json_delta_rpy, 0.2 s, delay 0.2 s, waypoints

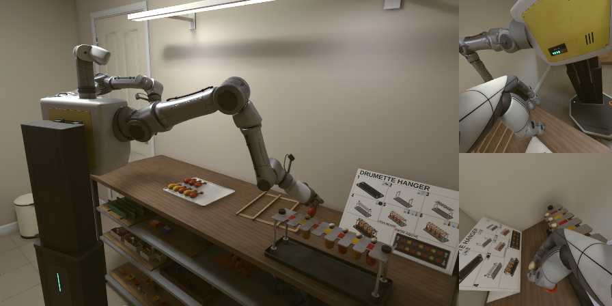R 305 -886 206, 72 -46 -52, -64 -73 -24, 6, tips 16 35 134, 17 64 136, 7 49 67, -11 47 60. L 373 -67 388, 0 0 -100, 79 61 0, 35, tips 14 -25 134, 25 -77 136, 7 -76 135, -11 -44 71. Base. Camera -832 -964 691, 89 36 -27, 38 -93 2

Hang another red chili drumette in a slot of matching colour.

{"right": {"position": {"x": -38.5, "y": -32.6, "z": -16.7}, "rotation": {"roll": -1.0, "pitch": 15.2, "yaw": 20.7}, "grip": 0.00, "thumb": {"thumb_x": -0.1, "thumb_y": 7.8, "thumb_z": -1.6}, "index": {"index_x": 1.2, "index_y": -8.3, "index_z": -2.4}, "middle": {"middle_x": -0.1, "middle_y": 0.0, "middle_z": -0.1}, "ring": {"ring_x": 0.0, "ring_y": 0.0, "ring_z": -0.1}}, "left": {"position": {"x": 0.4, "y": 0.3, "z": -0.1}, "rotation": {"roll": 0.0, "pitch": 0.2, "yaw": -0.1}, "grip": 0.35, "thumb": {"thumb_x": -0.5, "thumb_y": -0.2, "thumb_z": 0.0}, "ring": {"ring_x": 0.0, "ring_y": 0.2, "ring_z": -0.8}}, "base": {"forward": -0.2, "left": -0.4, "turn_left": 0.0}}
